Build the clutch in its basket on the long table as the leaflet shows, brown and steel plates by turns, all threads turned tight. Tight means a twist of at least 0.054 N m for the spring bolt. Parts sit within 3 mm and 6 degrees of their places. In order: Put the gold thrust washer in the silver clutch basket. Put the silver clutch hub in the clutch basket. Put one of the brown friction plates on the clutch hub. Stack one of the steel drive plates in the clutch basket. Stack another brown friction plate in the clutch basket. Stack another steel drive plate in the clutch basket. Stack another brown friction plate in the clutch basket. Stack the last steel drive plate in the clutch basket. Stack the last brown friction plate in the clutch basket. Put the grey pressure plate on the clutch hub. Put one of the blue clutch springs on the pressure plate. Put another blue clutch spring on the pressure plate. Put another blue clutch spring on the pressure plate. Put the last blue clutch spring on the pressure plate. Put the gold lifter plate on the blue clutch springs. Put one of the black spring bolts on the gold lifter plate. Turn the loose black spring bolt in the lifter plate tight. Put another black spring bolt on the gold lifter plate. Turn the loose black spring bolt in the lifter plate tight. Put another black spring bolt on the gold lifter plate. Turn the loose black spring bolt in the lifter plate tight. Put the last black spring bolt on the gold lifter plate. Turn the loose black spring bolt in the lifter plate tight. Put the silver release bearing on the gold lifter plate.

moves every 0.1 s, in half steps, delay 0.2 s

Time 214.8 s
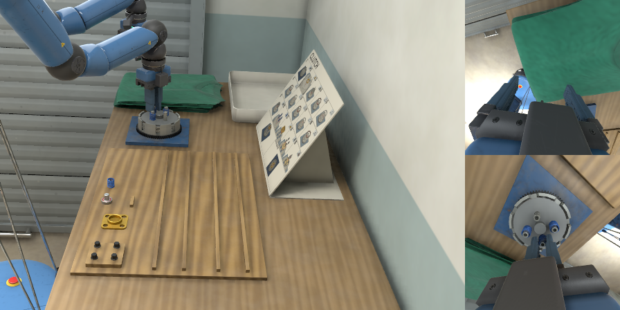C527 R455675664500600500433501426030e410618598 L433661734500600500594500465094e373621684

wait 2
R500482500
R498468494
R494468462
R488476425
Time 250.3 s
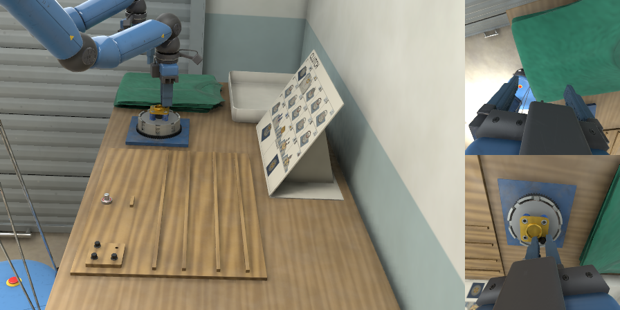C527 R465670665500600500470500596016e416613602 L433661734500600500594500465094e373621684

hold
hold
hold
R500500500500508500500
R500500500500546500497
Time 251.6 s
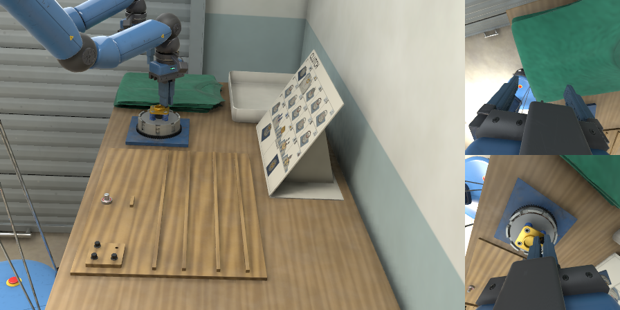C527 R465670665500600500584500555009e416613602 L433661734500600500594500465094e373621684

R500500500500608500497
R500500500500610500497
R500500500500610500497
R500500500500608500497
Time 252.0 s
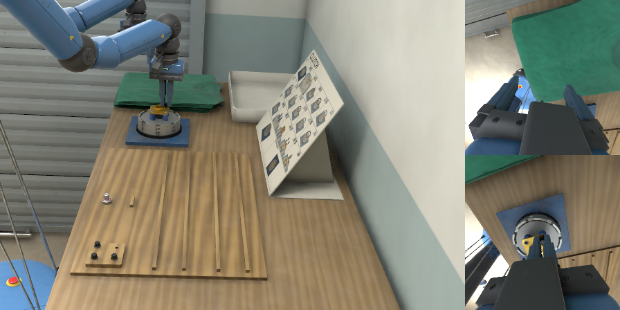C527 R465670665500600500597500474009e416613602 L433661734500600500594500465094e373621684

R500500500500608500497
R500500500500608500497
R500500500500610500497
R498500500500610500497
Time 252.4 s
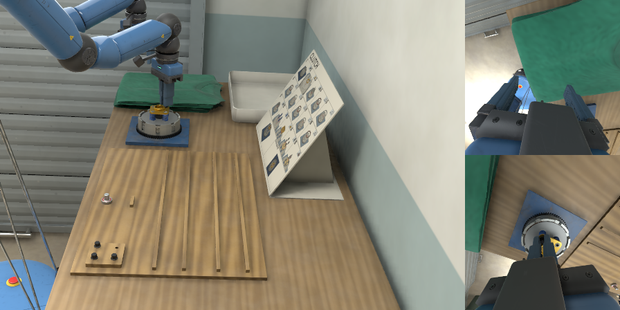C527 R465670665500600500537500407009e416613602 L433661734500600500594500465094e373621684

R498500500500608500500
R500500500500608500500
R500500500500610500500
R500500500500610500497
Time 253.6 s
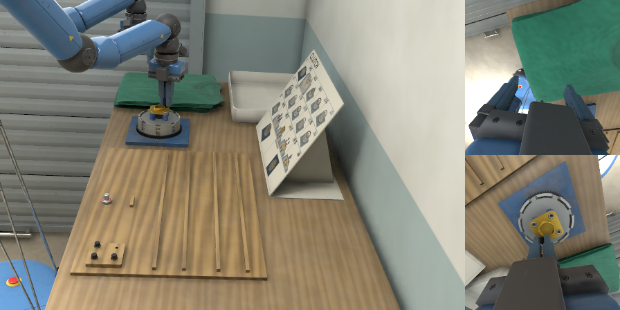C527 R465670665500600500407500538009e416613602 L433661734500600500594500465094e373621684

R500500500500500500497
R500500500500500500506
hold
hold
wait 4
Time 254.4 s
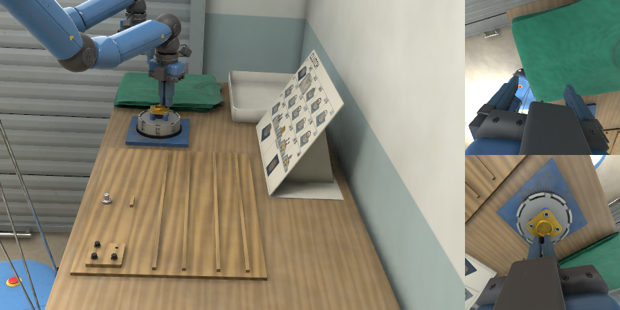C527 R465670665500600500409500542015e416613602 L433661734500600500594500465094e373621684

hold
R500500500500492500500
R500500500500454500500
R498500500500412500500
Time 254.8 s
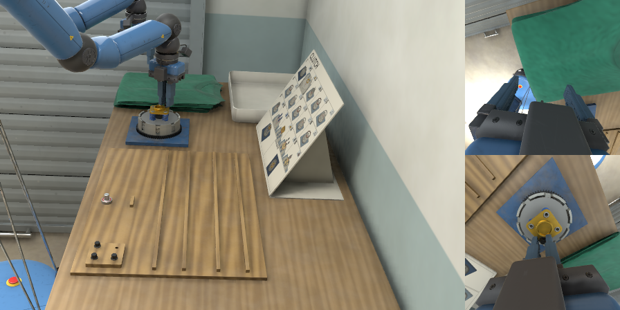C527 R465670665500600500406500535015e416613602 L433661734500600500594500465094e373621684

R498500500500394500500
R500500498500392500500
R500500498500392500500
R500498500500392500500
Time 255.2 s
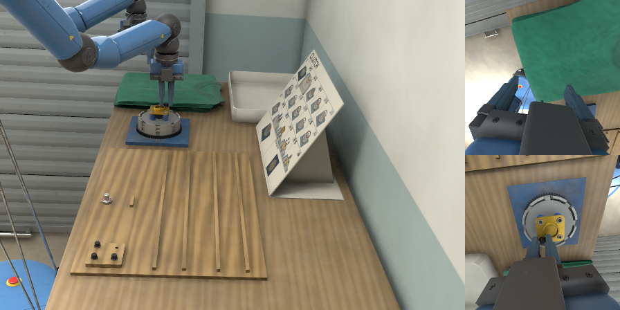C527 R465670665500600500410500457015e416613602 L433661734500600500594500465094e373621684

R500498500500390500500
R500500500500390500500
R500500500500392500500
R500498500500392500500
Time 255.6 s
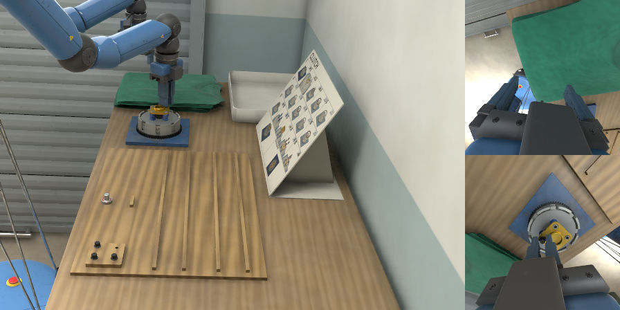C527 R465670665500600500462500408015e416613602 L433661734500600500594500465094e373621684

R500498500500392500500
R500500500500390500500
R500500500500390500500
R500500498500392500500
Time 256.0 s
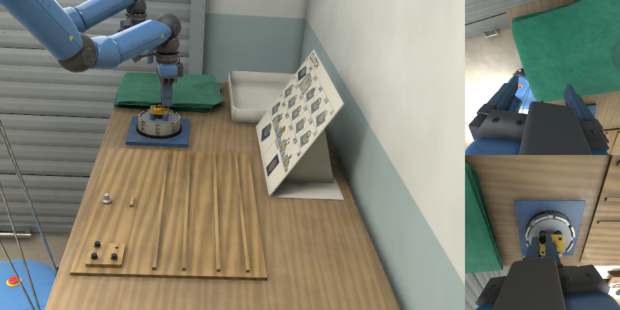C527 R465670665500600500543500410015e416613602 L433661734500600500594500465094e373621684

R500498500500392500500
R498498500500390500500
R498498500500390500500
R500500500500392500500
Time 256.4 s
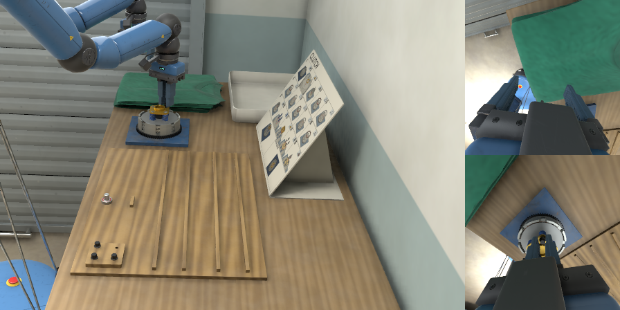C527 R465670665500600500598500481015e416613601 L433661734500600500594500465094e373621684

R500500500500392500500
R500500500500398500500
R500500500500438500500
R500498500500480498500
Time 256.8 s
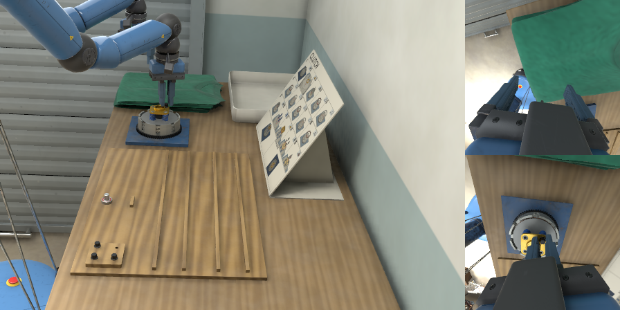C527 R465670665500600500584500555015e416613602 L433661734500600500594500465094e373621684

hold
R498500498500500500500
hold
R500500500500500500491
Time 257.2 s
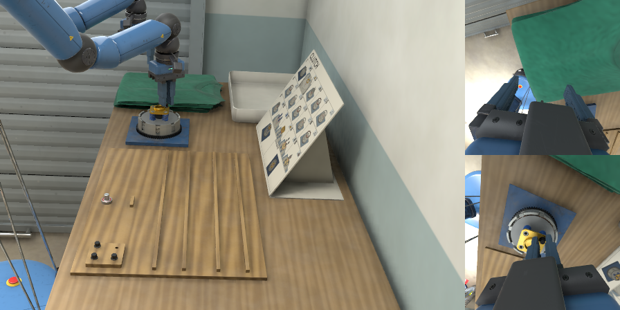C527 R465670665500600500582500558015e416613601 L433661734500600500594500465094e373621684

hold
hold
hold
R500498500500508500500
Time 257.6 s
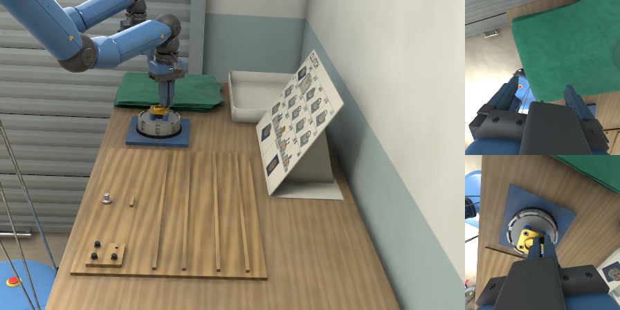C527 R465670665500600500582500558009e416613602 L433661734500600500594500465094e373621684

R500498500500546500497
R500498500500588500497
R500498500500606500497
R500498500500608500497
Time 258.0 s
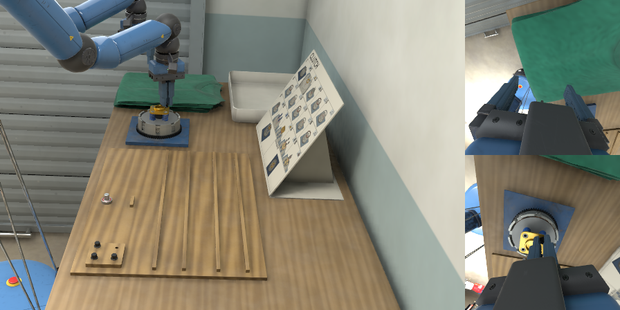C527 R465670665500600500596500526009e416613602 L433661734500600500594500465094e373621684

R500498500500608500500
R500498500500610500500
R500498500500610500500
R498498500500608500497
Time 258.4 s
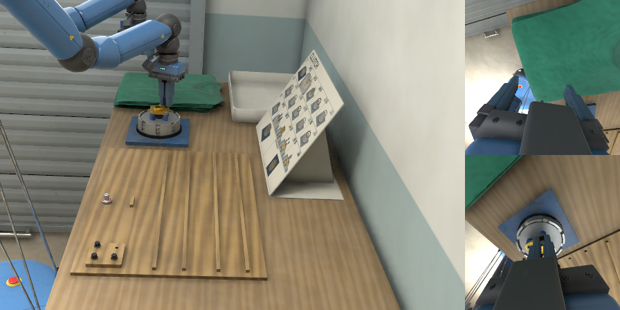C527 R465670665500600500578500437009e416613602 L433661734500600500594500465094e373621684

R498498500500608500497
R498498500500610500500
R500498500500610500500
R500498500500608500500
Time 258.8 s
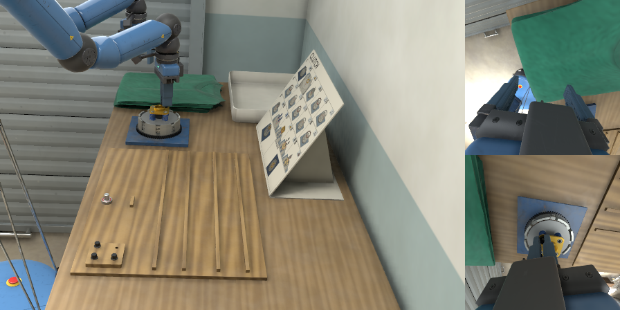C527 R465670665500600500506500400009e416613602 L433661734500600500594500465094e373621684

R500498500500608500500
R500498500500610498500
R500498500500610498500
R498498500502608498500
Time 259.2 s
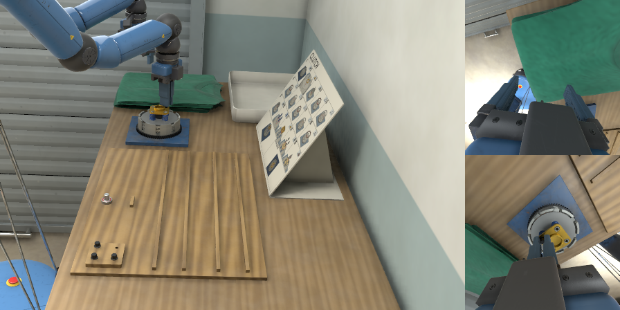C527 R465670665500600499430499429009e416613602 L433661734500600500594500465094e373621684

R500500500502610498500
R500500500500610500500
R500500500500608500500
R500500500500602500500
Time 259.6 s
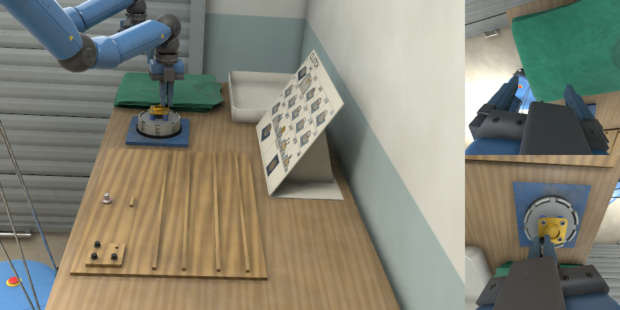C527 R465670665500600500400500505009e416613602 L433661734500600500594500465094e373621684

R500500500500562498497
R500500500502522498497
R500500500502504500497
R500500500500500500497
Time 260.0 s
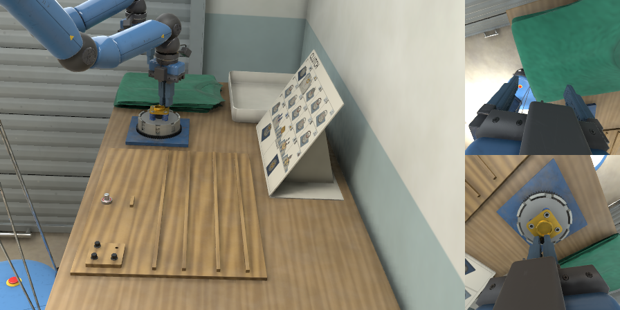C527 R465670665500600500409500542009e416613602 L433661734500600500594500465094e373621684

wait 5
R502498500
hold
hold
R502498500500500498510
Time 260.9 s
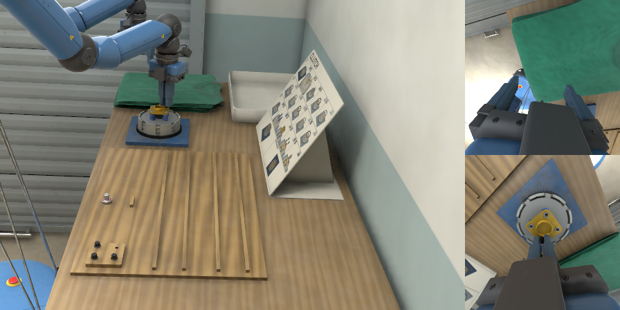C527 R465670665499600500409500542009e416613602 L433661734500600500594500465094e373621684

R500498500500500498506
hold
hold
R500500500
hold
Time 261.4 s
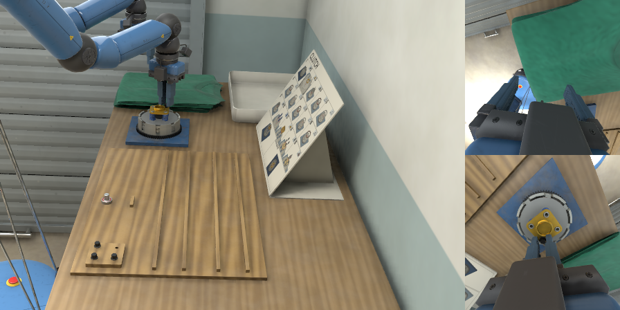C527 R465670665500600500409500542015e416613602 L433661734500600500594500465094e373621684

R500500500500474500500
R500500500500430500500
R500500500500402500500
R500500500500394500500
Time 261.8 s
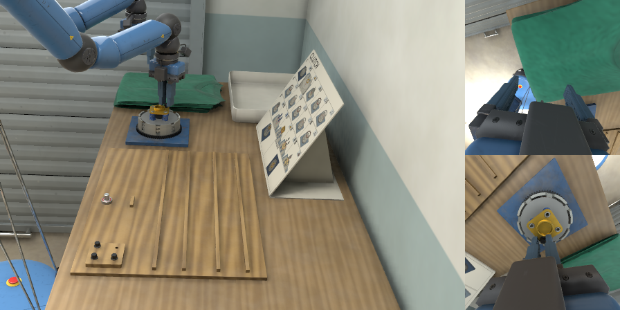C527 R465670665500600500404500527015e416613602 L433661734500600500594500465094e373621684

R500500498500390502500
R498498498500390502500
R500498500500392500500
R500500500500392500500
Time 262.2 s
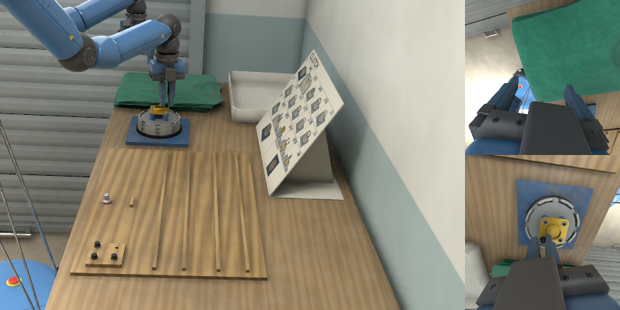C527 R465670665500600500415500448015e416613602 L433661734500600500594500465094e373621684

R500500500500390500500
R500498500500390500500
R498498500500390500500
R498500500500392500500
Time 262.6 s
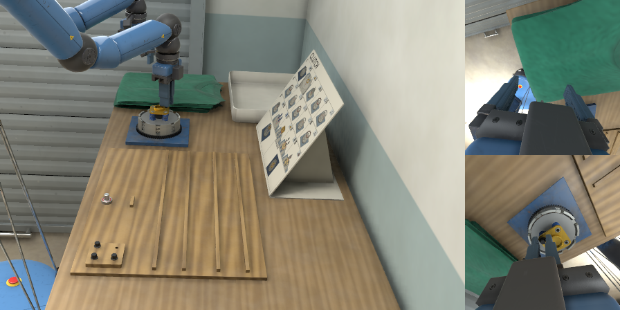C527 R465670665500600500492500400015e416613602 L433661734500600500594500465094e373621684

R500500500500392500500
R500500500500392500500
R500498500500392500500
R500498500500392500500
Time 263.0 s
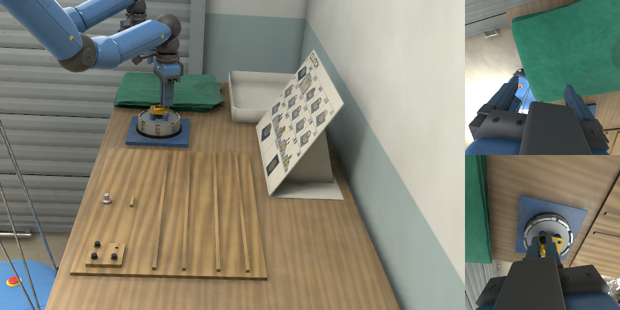C527 R465670665500600500561500421015e416613602 L433661734500600500594500465094e373621684

R500498500500390500500
R500500498500390500500
R500500498500392500500
R500500500500392500500
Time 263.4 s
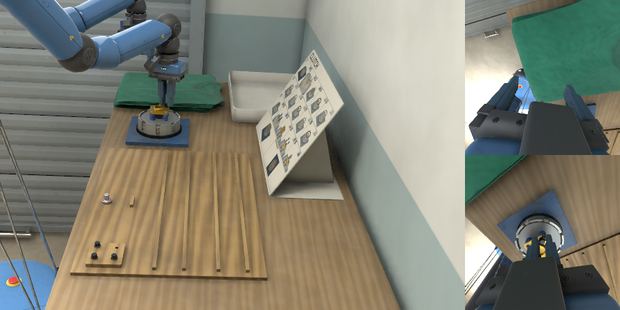C527 R465670665500600500600500492015e416613601 L433661734500600500594500465094e373621684

R500498500500416500500
R498498500500460500500
hold
hold
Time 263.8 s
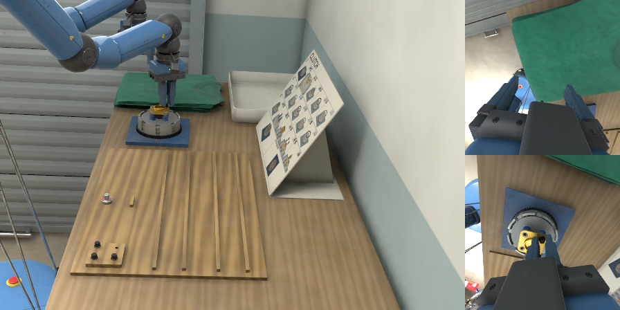C527 R465670665500600500582500557015e416613602 L433661734500600500594500465094e373621684

R500500500
R500500500500500500491
hold
hold
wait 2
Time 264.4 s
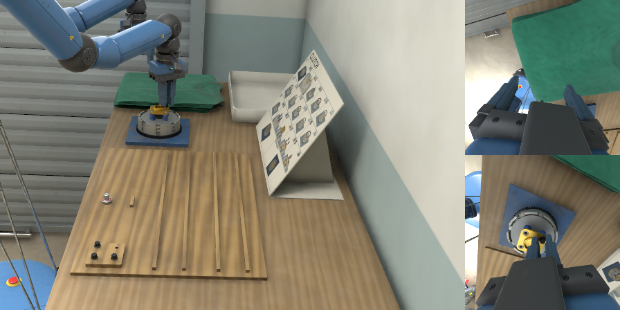C527 R465670665500600500582500558009e416613602 L433661734500600500594500465094e373621684

hold
R500500500500524500497
R500500500500568500497
R500500500500596500497
